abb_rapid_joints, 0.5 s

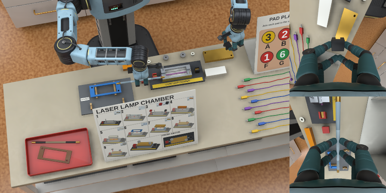R joints 101 23 -87 86 -80 98 -104, 487 -59 926, 0 0 -100, 98 -21 0, 3, tips 19 -9 131, 19 10 131, -19 10 131, -19 -9 131. L joints 102 69 -86 92 -85 105 -150, 475 390 937, 0 0 -100, -99 -11 0, 22, tips 18 19 130, 19 -19 130, -19 -4 126, -19 6 126. Torso joints 562. Base. Camera 1239 -310 2625, -36 13 -92, 36 93 -1
T_ROB_R: MoveAbsJ [101.0,23.0,-87.0,86.2,-80.4,97.9,-103.7], vmax, fine, tool0;
T_ROB_R: g_MoveTo 2.7;
T_ROB_R: Set_thumb [18.6,-8.6,130.7];
T_ROB_R: Set_index [18.6,10.3,130.7];
T_ROB_R: Set_middle [-18.6,10.0,131.1];
T_ROB_R: Set_ring [-18.6,-8.9,130.7];
T_ROB_L: MoveAbsJ [102.0,68.7,-86.1,91.7,-85.1,104.9,-149.7], vmax, fine, tool0;
T_ROB_L: g_MoveTo 21.6;
T_ROB_L: Set_thumb [18.4,19.0,130.3];
T_ROB_L: Set_index [18.6,-18.8,130.3];
T_ROB_L: Set_middle [-18.6,-4.1,125.5];
T_ROB_L: Set_ring [-18.6,5.5,125.9];
Set_torso [561.9];
Set_base [0.0,0.0,0.0];

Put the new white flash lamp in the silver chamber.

T_ROB_R: MoveAbsJ [102.2,-5.2,-86.5,61.6,-80.6,97.4,-100.1], vmax, fine, tool0;
T_ROB_R: g_MoveTo 0.0;
T_ROB_R: Set_thumb [18.6,6.5,123.2];
T_ROB_R: Set_index [18.6,-12.1,118.1];
T_ROB_R: Set_middle [-18.6,-14.3,117.4];
T_ROB_R: Set_ring [-18.6,13.1,118.2];
T_ROB_L: g_MoveTo 6.7;
T_ROB_L: Set_thumb [18.5,-9.6,116.9];
T_ROB_L: Set_index [20.6,25.3,99.3];
T_ROB_L: Set_middle [-18.6,21.5,106.3];
T_ROB_L: Set_ring [-18.6,-20.6,106.5];
Set_base [0.0,0.1,0.0];
